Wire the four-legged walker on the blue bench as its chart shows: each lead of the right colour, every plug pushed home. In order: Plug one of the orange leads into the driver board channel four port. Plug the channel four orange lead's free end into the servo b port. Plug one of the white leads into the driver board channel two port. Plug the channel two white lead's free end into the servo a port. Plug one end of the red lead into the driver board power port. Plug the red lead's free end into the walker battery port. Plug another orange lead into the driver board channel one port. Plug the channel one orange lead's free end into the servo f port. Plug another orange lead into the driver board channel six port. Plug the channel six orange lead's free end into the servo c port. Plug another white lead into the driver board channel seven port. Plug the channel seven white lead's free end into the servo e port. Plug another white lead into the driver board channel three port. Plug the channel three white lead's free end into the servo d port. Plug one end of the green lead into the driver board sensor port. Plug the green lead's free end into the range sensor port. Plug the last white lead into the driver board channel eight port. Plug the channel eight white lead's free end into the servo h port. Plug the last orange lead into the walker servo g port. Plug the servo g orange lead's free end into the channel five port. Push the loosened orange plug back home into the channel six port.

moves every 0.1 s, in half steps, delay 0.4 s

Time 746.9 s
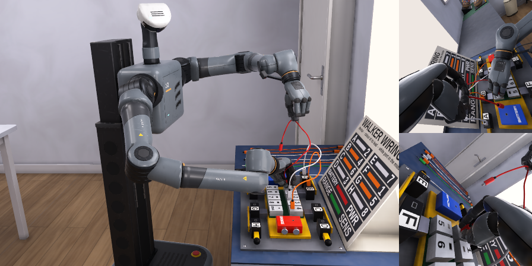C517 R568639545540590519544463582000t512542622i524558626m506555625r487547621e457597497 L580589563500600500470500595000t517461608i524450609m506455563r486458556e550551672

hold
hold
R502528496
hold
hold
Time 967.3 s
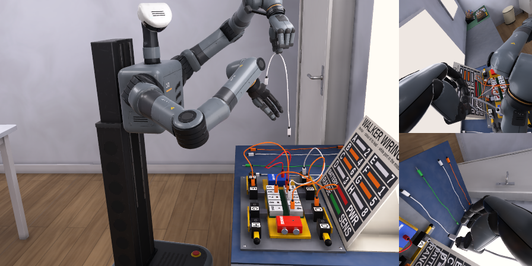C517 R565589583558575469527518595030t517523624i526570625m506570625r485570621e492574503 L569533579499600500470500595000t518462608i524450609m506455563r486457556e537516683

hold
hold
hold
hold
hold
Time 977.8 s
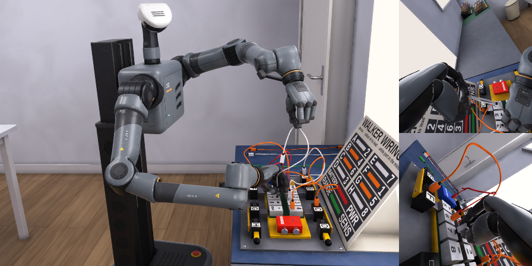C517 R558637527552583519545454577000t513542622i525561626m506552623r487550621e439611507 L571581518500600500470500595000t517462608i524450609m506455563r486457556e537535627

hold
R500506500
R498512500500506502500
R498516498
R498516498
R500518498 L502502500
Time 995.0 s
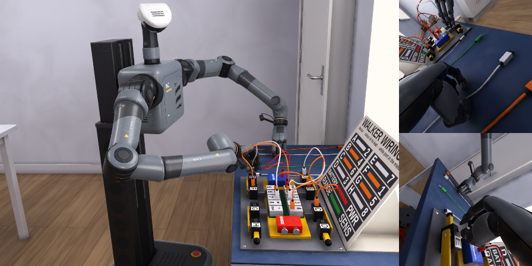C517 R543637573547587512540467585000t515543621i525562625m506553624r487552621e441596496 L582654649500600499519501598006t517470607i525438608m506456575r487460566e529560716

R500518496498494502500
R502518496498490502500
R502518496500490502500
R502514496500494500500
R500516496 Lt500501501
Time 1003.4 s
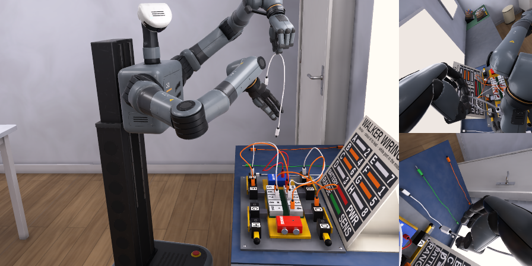C517 R565589583558575468527519594031t517523624i526570624m506570624r485570621e491567501 L569533580499600500470499595000t518461608i524450609m506455563r486457556e535514683

hold
hold
hold
hold
hold
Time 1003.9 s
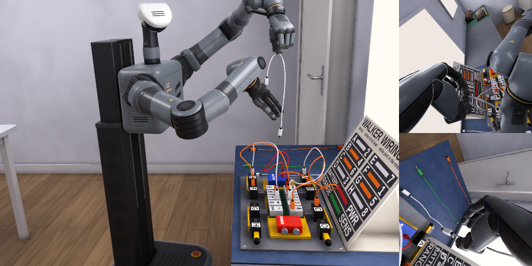C517 R565589583558575468527519594031t517523624i526570624m506570624r485570621e491567501 L569533580499600500470499595000t518461608i524450609m506455563r486457556e535514683

hold
hold
hold
hold
hold
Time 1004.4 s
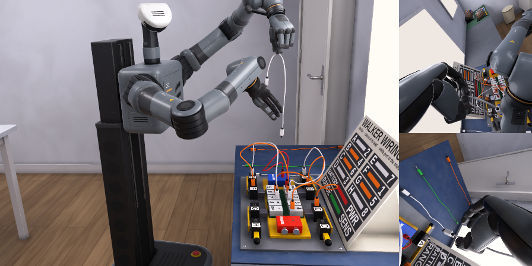C517 R565589583558575468527519594031t517523624i526570624m506570624r485570621e491567501 L569533580499600500470499595000t518461608i524450609m506455563r486457556e535514683

hold
hold
hold
hold
hold
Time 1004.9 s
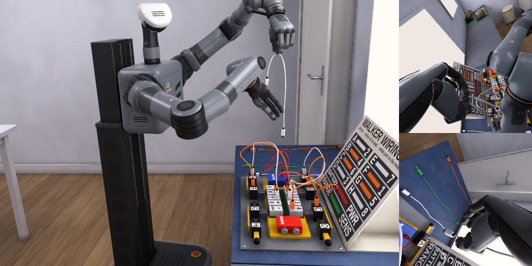C517 R565589583558575468527519594031t517523624i526570624m506570624r485570621e491567501 L569533580499600500470499595000t518461608i524450609m506455563r486457556e535514683

hold
hold
R512518496500510500500m500501500
R524536491502520502500
R530546489502522502500
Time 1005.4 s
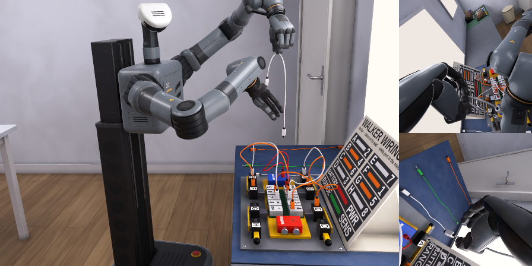C517 R565589583558575468527519594031t517523624i526570624m506570624r485570621e491567501 L569533580499600500470499595000t518461608i524450609m506455563r486457556e535514683

R532546489502522502500
R526538491502520500500
R518528493500516500500
R508516496500508500500
hold
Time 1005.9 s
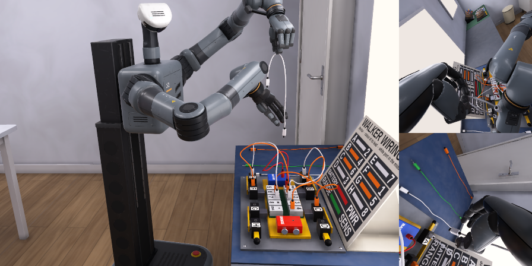C517 R569596581553576463538518591031t517523624i526570624m506571624r485570621e493569502 L569533580499600500470499595000t518461608i524450609m506455563r486457556e535514683

hold
hold
R500500500
hold
Rt500504499i500498500m500497500r500497500
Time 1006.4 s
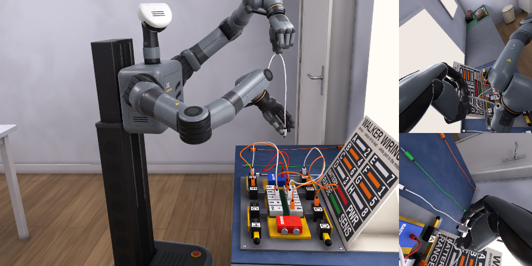C517 R573603579548576457548518586031t517523624i526570624m506571624r485570621e495572504 L569533580499600500470499595000t518461608i524450609m506455563r486457556e535514683

R502498500500498498500t500506499i500496500m500495500r500495500
R502498500500496498500t500506500r500495500
Ri500496500m500495500r500495500
Rt500503500i500496500m500495500r500495500
Rt500504500i500496500m500495500r500495500
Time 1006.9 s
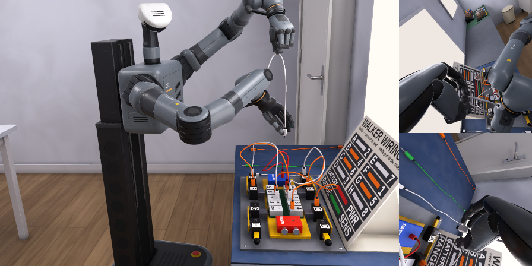C517 R573603579548576457548518586030t517524624i526570624m506570624r485570621e495572504 L569533580499600500470499595000t518461608i524450609m506455563r486457556e535514683

Rt500505500i500496500m500495500r500494500
Ri500496500m500495500r500494500
Rt500504500i500496500m500495500r501494500
Rt500500499i500495500m500495500r501494500
Rt500506498i500498499m500498499r500498500
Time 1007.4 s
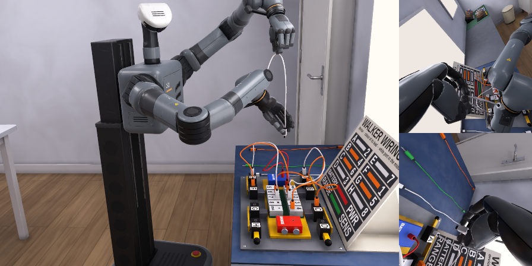C517 R574602579550576458546517587016t517531624i525563624m506562625r486562621e494572504 L569533580499600500470499595000t518461608i524450609m506455563r486457556e535514683

Rt502518494i499492497m500496498
Rt504530488i499487494m500493496
Rt504531486i499484493m500491495
Rt505526488i498481492m500492496r500499500
Rt506522490i498478491
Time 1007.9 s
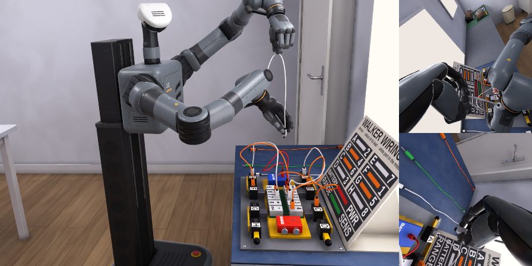C517 R574602579550576458546517587009t517533624i525559625m506557625r487553621e494572504 L569533580499600500470499595000t518461608i524450609m506455563r486457556e535514683

hold
Ri498477490r500499500
hold
hold
Rt508522490i498477490
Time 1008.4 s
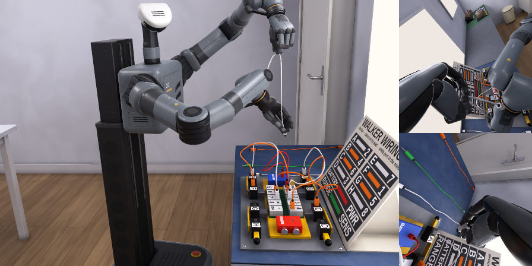C517 R574602579550576458546517587000t514543621i525561625m506554623r487554621e494572504 L569533580499600500470499595000t518461608i524450609m506455563r486457556e535514683

hold
hold
hold
hold
hold
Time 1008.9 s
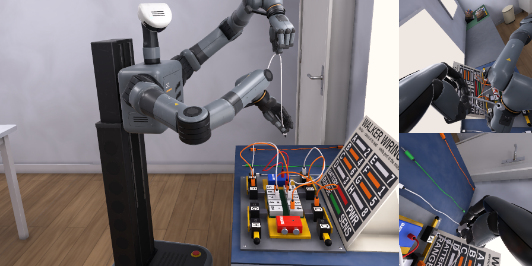C517 R574602579550576458546517587000t515542621i525561625m506553623r487552621e494572504 L569533580499600500470499595000t518461608i524450609m506455563r486457556e535514683

Rt506516493i499483493m500496498r500499500
Rt506512495i499486494m500497499
Ri499485494
R500496492504500500500t506513495 L500496494
R497482470512500500500 L503486476
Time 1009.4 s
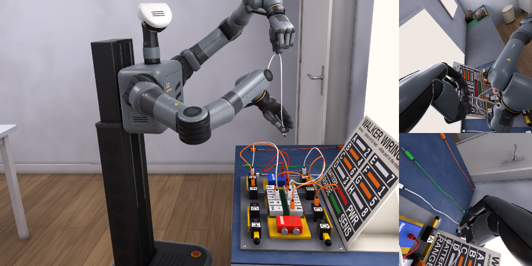C517 R574602579550576458546517587000t516544621i524557624m506553623r487552621e494572504 L569533580499600500470499595000t518461608i524450609m506455563r486457556e535514683

R492470448522498501500 L504478456
R487462430528498503500t506517494i499483493 L506472438
R485460419532498503500t507519492m500497498 L507474430e499484426
R485466415532498503500t507523490i498480491 L509484428e497488422
R485474413528498503500t508526488i498478490m500496498 L509492426e497496420
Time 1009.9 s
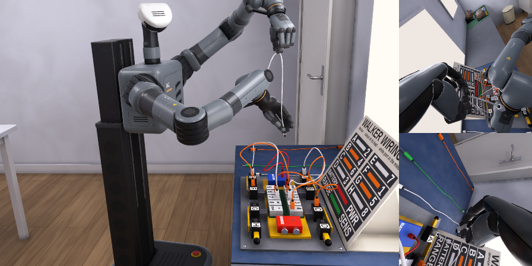C517 R574601576550578461546514587000t516541622i525558625m506552623r487552621e491572501 L570532578499600500470500595000t518461608i524450609m506455563r486457556e536514680

R485484413526498501500 L509504424e497502420
R485494411524498501500 L511514424e493508420
R485498409522498503500i498477489 L511522422e489514418
R483502409522500503500t505529486i498479492m500495498r500499500 L511524422e485518415
R483508411520500501500 L511528422e479522411
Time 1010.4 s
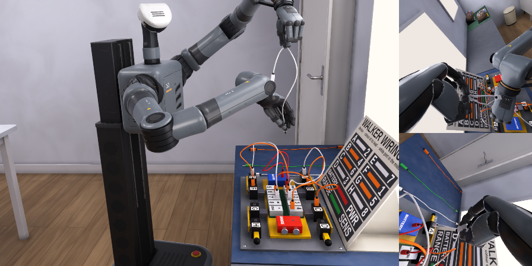C517 R569592556548587486544490589000t516540623i525560625m506551622r487552621e469572490 L572527559499600501471499596000t518461608i524450609m506455563r486457556e536511659

R481520415518498501500 L509538424e473528411
R479538423514498501500 L507556432e477534425
R482556437508500502500t507528486i498477490m500493496r500499500 L508572442
R484572455 L508584458
R487580468 L507590472
